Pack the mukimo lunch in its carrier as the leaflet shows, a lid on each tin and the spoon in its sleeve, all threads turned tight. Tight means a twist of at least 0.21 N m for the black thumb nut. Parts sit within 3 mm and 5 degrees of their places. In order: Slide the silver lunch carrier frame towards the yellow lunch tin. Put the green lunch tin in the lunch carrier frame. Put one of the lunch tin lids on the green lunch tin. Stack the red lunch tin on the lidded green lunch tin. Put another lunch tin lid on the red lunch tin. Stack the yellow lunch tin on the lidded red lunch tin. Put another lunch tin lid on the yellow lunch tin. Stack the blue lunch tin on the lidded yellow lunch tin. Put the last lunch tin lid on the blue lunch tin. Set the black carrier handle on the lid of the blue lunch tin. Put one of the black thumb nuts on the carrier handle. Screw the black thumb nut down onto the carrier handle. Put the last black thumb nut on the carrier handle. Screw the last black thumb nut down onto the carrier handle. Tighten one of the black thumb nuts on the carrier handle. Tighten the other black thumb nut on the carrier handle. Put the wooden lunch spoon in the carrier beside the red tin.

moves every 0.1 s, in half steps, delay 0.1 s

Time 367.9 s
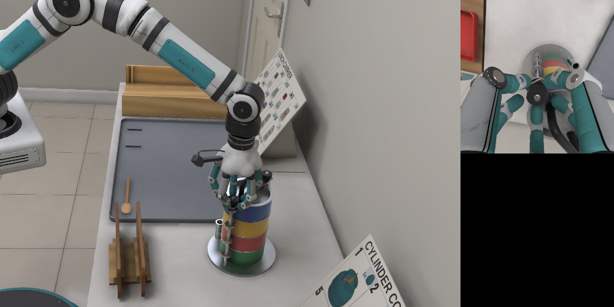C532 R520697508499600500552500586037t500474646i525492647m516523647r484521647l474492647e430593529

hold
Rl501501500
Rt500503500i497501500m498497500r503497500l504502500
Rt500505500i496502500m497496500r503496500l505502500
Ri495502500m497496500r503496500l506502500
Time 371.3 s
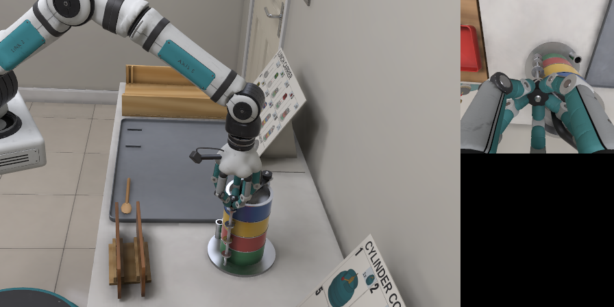C532 R520697508499600500568500573020t500482646i517494646m509516646r491515646l485493646e430593529

R497494501500506500500t500499500i499500500m499500500r499500500l500499500
Ri500500499m499500500r499500500l500499500
R497494501499500497500i500501500m499500500r499500500l500499500
R497496501t500500499i500501499m500501499l500499499
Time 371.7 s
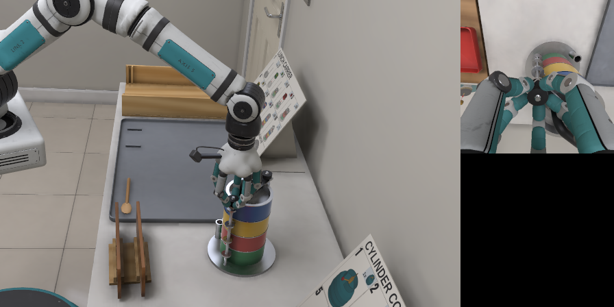C532 R520697508499600500570500572024t500479647i519492647m511517647r491517647l483492647e430593529

R497496501500502500500t500498499i502500499m501502499r498501499l498499499
Rt500495499i505499499m503504499r495505499l493498499
R497498501500496500500t500494501i506499500m505505500r494505500l493499500
R497498501500482500500t500497500i504499500m505504500r496503500l495500500
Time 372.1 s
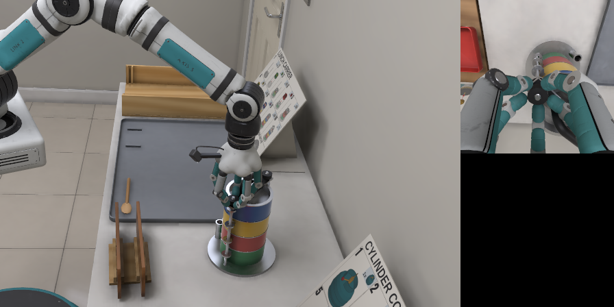C532 R520696508500600500570500572031t500476646i522492646m512519646r488519646l479491646e430592529

R497498501500470500500t500499501m503502501
R497498501500464500500m501499500l499501500
R497498501500466500500m500499501
R497498501500480500500
